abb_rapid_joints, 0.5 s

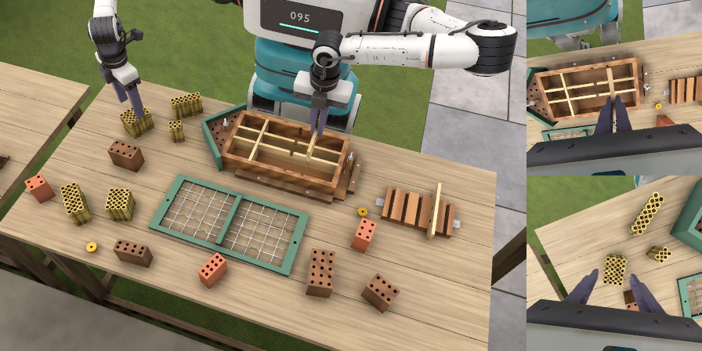R joints 105 91 -103 119 -89 92 -123, 338 -427 104, 0 0 -100, 47 88 -1, 74. L joints 121 33 -106 130 111 -77 90, 304 106 163, 1 2 -100, 1 100 2, 7. Torso joints 390. Base. Camera 1034 201 1029, -53 -17 -83, -32 95 1
T_ROB_R: MoveAbsJ [104.5,90.8,-102.8,119.3,-89.5,91.9,-123.4], vmax, fine, tool0;
T_ROB_R: g_MoveTo 73.7;
T_ROB_L: MoveAbsJ [120.7,33.2,-105.6,129.6,111.1,-77.0,89.8], vmax, fine, tool0;
T_ROB_L: g_MoveTo 6.9;
Set_torso [389.8];
Set_base [0.0,0.0,0.0];

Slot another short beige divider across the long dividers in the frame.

T_ROB_R: MoveAbsJ [104.6,90.9,-102.8,119.2,-89.4,91.8,-123.5], vmax, fine, tool0;
T_ROB_L: MoveAbsJ [113.9,20.1,-108.2,126.4,103.1,-69.7,100.0], vmax, fine, tool0;
T_ROB_L: g_MoveTo 0.0;
